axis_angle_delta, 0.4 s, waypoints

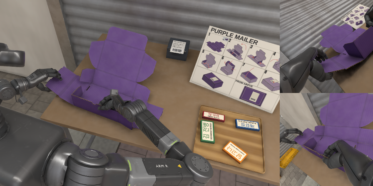R 410 -33 853, -27 76 -59, 96 25 -11, 0, tips 17 42 123, 22 55 124, 4 54 124, -12 52 120, -27 55 109. L 458 234 861, 54 -27 -80, -72 35 -60, 51, tips 15 -13 124, 21 -79 126, 4 -80 125, -12 -80 122, -28 -82 110. Base. Camera -135 -420 1651, 64 23 -74, 35 -94 1

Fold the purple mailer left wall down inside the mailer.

right position: -0.5 0.1 -1.4; rotation: 0.00 -1.00 0.01 2.4; thumb: -0.3 3.1 -1.7; index: -0.2 -1.9 -1.0; middle: 0.0 -0.5 -0.2; ring: 0.0 -0.4 -0.2; little: 0.0 0.0 0.0
left position: -0.3 -3.5 4.4; rotation: 0.00 -0.06 -1.00 9.4; gripper: 5.0; thumb: 0.0 -0.1 0.0; index: 0.1 0.1 0.0; middle: 0.0 0.0 0.0; ring: 0.0 0.0 0.0; little: 0.0 0.0 0.0
base: 0.0 0.0 0.0
